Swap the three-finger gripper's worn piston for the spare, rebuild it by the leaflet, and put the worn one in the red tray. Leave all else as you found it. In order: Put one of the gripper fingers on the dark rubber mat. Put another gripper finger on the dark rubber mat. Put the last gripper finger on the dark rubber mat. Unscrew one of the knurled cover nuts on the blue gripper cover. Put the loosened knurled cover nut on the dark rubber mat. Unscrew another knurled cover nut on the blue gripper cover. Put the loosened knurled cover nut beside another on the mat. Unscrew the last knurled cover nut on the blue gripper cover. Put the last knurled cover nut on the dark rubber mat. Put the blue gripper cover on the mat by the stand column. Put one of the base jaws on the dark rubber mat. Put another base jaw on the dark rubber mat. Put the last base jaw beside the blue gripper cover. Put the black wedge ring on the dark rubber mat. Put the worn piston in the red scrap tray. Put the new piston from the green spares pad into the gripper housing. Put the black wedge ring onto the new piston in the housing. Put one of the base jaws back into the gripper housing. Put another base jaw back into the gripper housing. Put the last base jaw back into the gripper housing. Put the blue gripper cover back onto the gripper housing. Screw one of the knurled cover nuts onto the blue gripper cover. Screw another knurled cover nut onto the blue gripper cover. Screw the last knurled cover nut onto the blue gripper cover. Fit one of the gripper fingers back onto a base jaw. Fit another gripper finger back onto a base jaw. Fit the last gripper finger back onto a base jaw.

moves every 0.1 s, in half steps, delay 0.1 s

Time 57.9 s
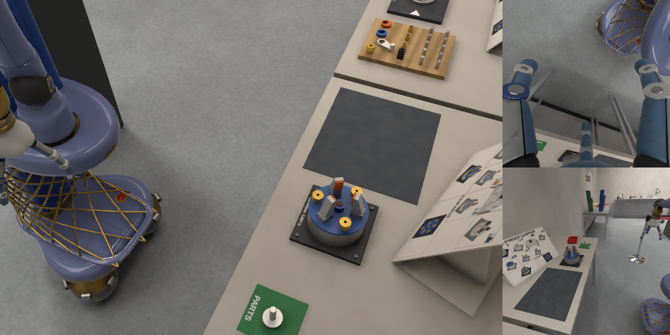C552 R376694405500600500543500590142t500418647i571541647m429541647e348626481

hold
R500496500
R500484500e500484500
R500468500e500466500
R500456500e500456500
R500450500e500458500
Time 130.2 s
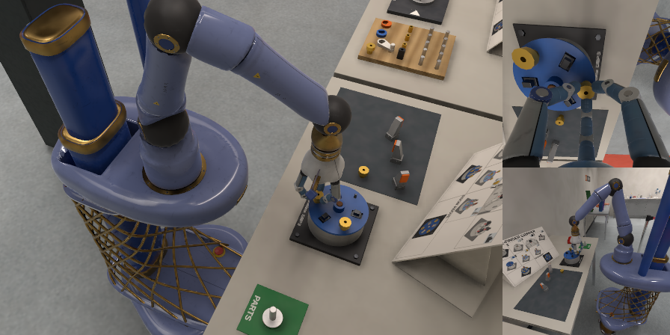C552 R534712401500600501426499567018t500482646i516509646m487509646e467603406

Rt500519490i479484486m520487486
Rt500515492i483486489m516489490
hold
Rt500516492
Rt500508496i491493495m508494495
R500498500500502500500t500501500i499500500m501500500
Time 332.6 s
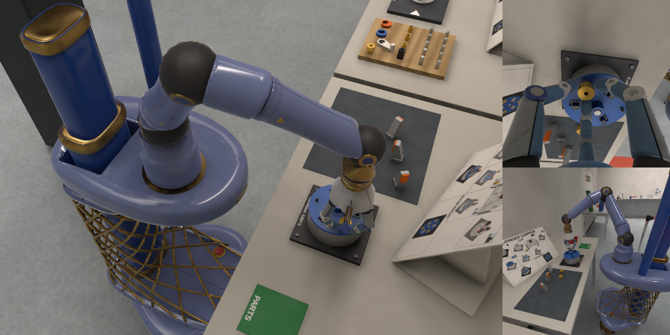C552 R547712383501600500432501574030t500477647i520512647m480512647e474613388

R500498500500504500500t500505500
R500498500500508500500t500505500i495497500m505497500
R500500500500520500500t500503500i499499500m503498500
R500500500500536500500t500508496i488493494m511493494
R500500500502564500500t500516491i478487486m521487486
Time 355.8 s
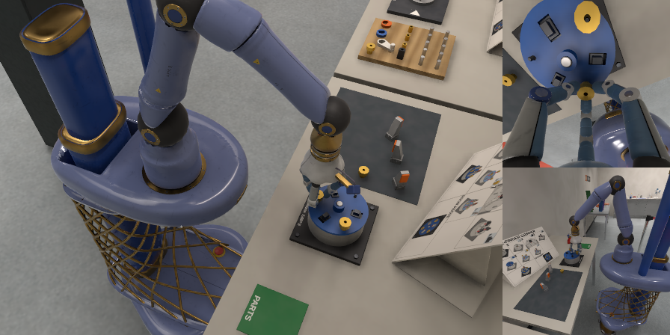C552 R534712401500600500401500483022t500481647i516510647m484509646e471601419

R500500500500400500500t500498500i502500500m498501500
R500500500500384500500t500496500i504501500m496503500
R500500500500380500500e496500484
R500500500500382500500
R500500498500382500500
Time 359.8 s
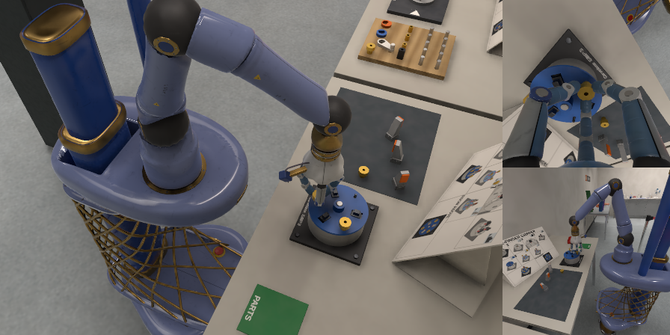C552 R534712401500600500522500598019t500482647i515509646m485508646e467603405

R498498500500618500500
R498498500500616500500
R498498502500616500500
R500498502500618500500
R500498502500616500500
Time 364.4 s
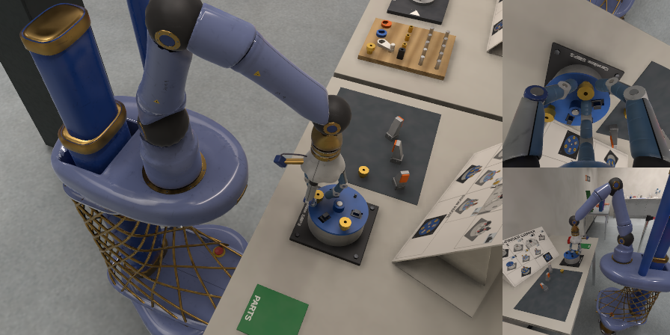C552 R534712401500600500532500595031t500476647i521512646m480512647e467602407

R500500502500384500500
R500500500500382500500e491508466
R500500500500382500500
R500500500500392500500
R500500500500432500500
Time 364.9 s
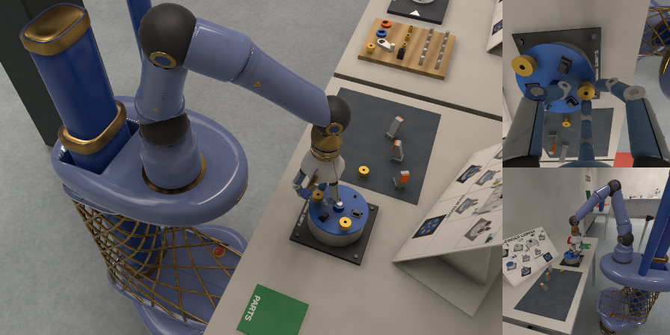C552 R534712401500600500430500572031t500476647i521512646m480512647e466605398

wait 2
R500500500500500500500
hold
Rt500503500i498499500m503498500
R500498500500502500500t500505500i496498500m504497500
R500498500500504500500t500506500m505497500
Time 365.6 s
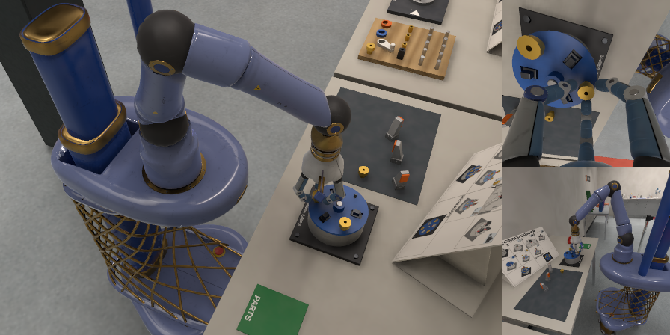C552 R534712401500600500423500564029t500478647i520512646m481511647e465605397

R500500500500506500500t500505500i496498500m505497500
R500500500500508500500t500501500i496498500m505497500
R500500500500518500500t500500499i498499500m501500499
R498500500500536500500t500507497i494497497m507496496
R498500500500570500500t500512495i488494494m512492493
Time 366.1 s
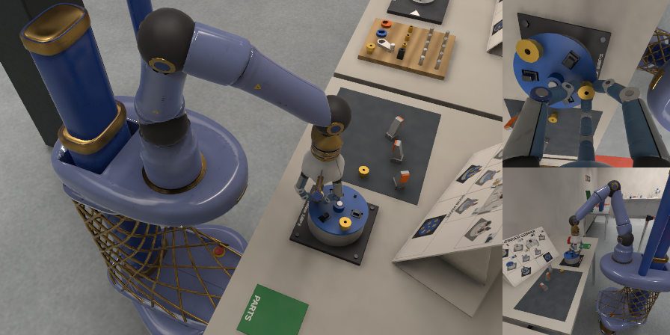C552 R534712401500600500432500573022t500480647i517509647m485510647e466605399

R500500500500600500500
R500500500500614500500t500512495i489494494m512491493
R498500500500616500500t500513494i487493493m514491492
R498500500500616500500t500514494i485493492m515490491
R500500502500616500500i485492492m516489491
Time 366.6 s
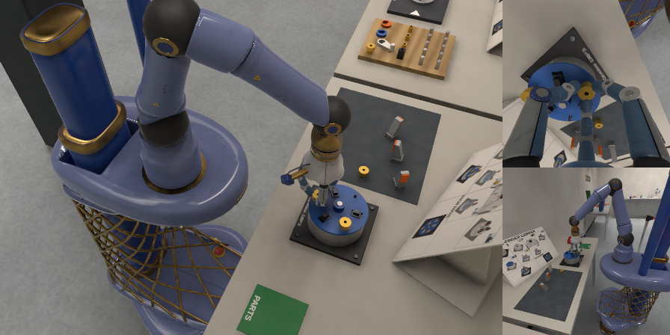C552 R534712401500600500522500597019t500482647i516509646m485509646e468602407

R500498502500618500500
R500500500500616500500
R500500500500616500500
R500500500500618500500
R500500500500616500500
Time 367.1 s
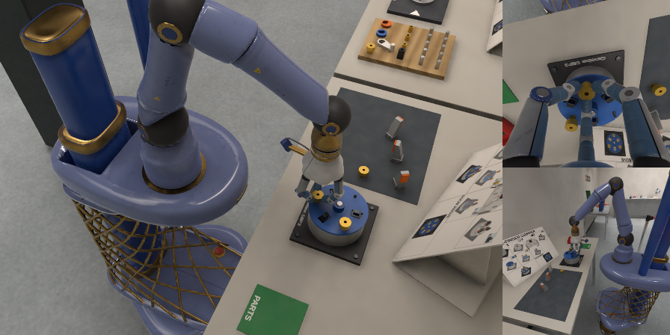C552 R534712401500600499597500523019t500482647i516509646m485509647e469602412

R500500502500618498500
R500500500500616498500e500500506
R500500500500616500500
R500500500500618500500
R500500500500618500500
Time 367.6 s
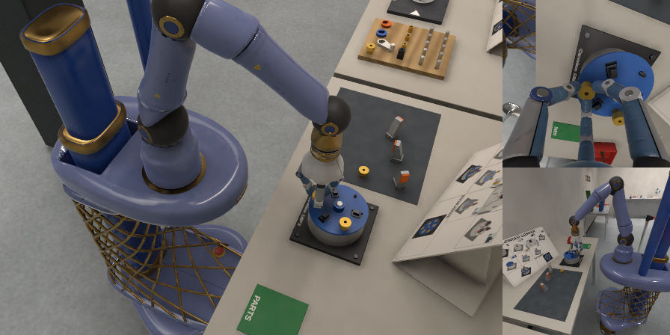C552 R534712401500600500572500431019t500482647i516509646m485509647e470601414

R500500500500616498500i484493492m515488491
R500500500500618498500
R500500500500618500500
R500500500500616500500
R500500498500618500500
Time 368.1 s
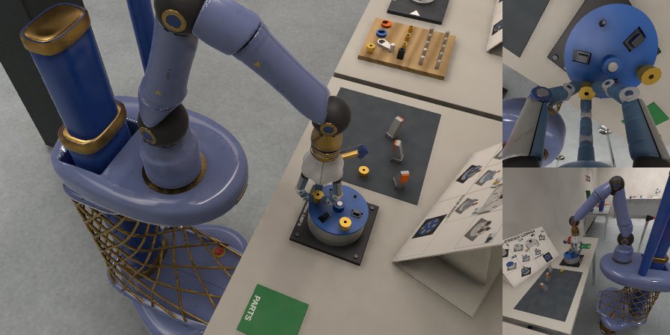C552 R534712401500600501459500409019t500482647i515510646m485508647e471601417

R500500498500616500500
R500500500500616500500
R500500500498610500500i486491492m517491490
R498500500498568500500
R498500500500522500500
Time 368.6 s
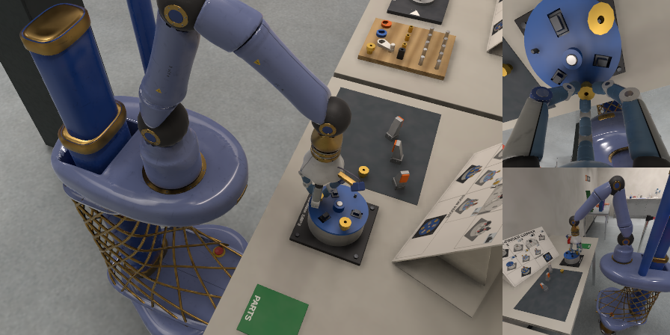C552 R534712401500600500401500489019t500482647i515510646m485507647e471601419

Rt500512494i489492493m514492492
Rt500513493i487491492m516491491
Rt500511495i489493494m513493493
Rt500504499i496498498m504498498
R500500498500494500500t500499500i500501500m499500500
R500500498500482500500t500499500i501501500m499501500
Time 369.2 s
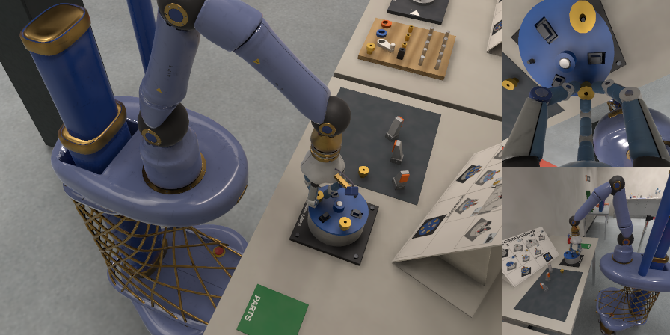C552 R534712401500600500400500491021t500481647i516510646m483508647e471601419

R500500500500464500500t500498500i502501500m499501500
R500500500500430500500t500498500i502501500m499501500
R500500500500398500500t500496500i504502500m497503500e498500486
R500500500500386500500i503501500m497504499
R500500500500384500500m498503500
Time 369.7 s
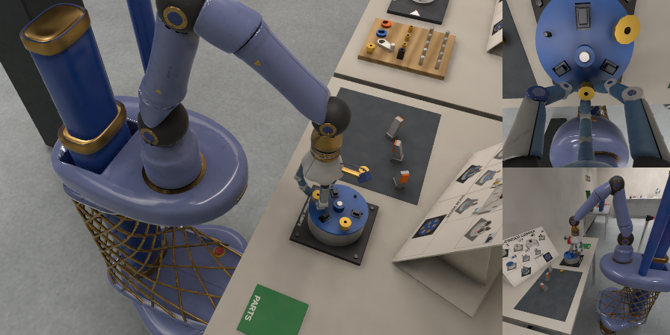C552 R534712401500600500424500435028t500477647i519512646m481510647e471601418

R500498500500382500500
R500498500500382500500
R500500500500382500500i501500501
R500500500500382500500
R500500500500382500500
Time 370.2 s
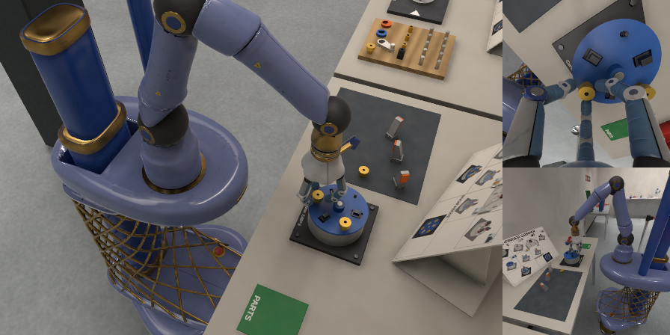C552 R534712401500600500535500406032t500476647i521512647m479512647e470601415

R500500500500382500500
R500500500500382500500
R500500500500382500500
R500500500500382502500e494504482
R500500500500382502500
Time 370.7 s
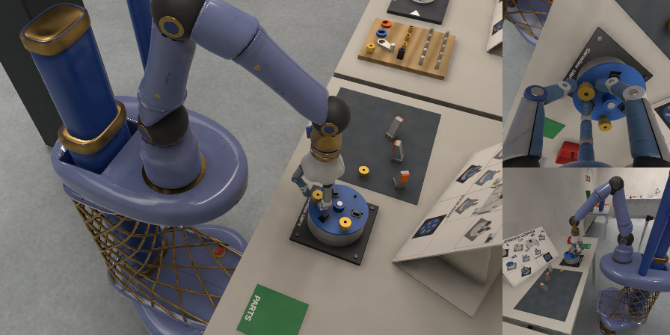C552 R534712401500600500600500491032t500476647i521512647m479512647e469602412

R500498500500384500500
R500498500500382500500
R500500500500384500500
R500500500500382500500
R500500500500382500500e495504476
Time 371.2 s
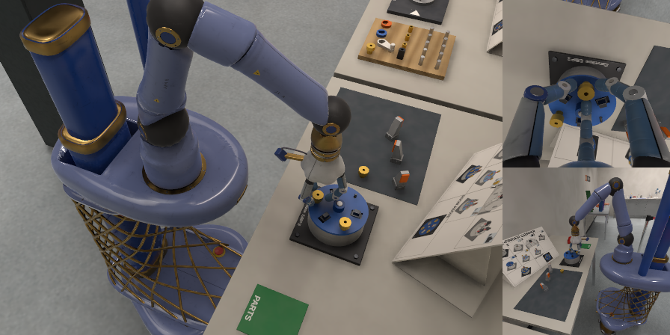C552 R534712401500600500552500586032t500476647i521512647m479512647e468602408

R500500500500384500500
R500500500500382500500
R500500502500382500500
R500500500500382500500
R500500500500392500500
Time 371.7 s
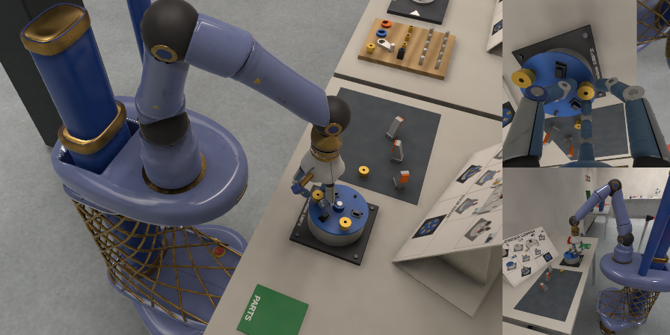C552 R534712401500600500455500589032t500476647i521512647m479512647e467604402

R500500500500434500500
R500500500500476500500
hold
hold
R500500500500504500500t500504500i497498500m503498500
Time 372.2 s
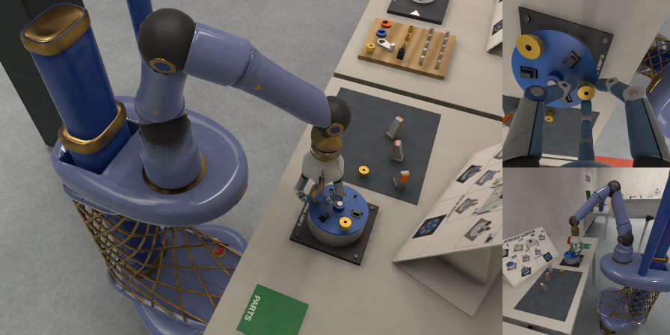C552 R534712401500600500423500564032t500476647i521512647m479512647e466605398

Rt500506500i495497500m505497500
R500498500500504500500t500506500i495497500
R500498500500508500500t500506500i494497500m505497500
R500500500500520500500t500501499i498499499m505497499
R498500500500534500500m503498500
